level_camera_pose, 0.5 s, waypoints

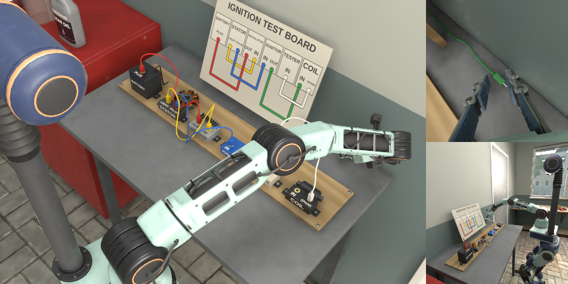R 416 1088 957, -14 78 61, 97 -1 24, 32. Base. Camera 1123, 0 74 68, 100 0 0
R604772489486578561597499524032 B500500500

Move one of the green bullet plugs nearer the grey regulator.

R604774490486578561597498524032
